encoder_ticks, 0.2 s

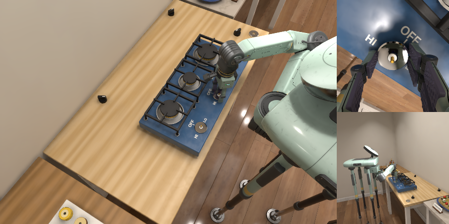R joints 79 102 -57 144 -56 98 13, 462 -8 81, 0 1 -100, 86 -52 0, 50. Torso joints 605. Base. Camera 138 553 983, 38 -32 -87, -65 -76 0
2945,3208,1398,3690,1411,3161,2193,50,605,0,0,2048

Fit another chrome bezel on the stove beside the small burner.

2945,3208,1398,3690,1411,3161,2193,68,604,0,0,2048
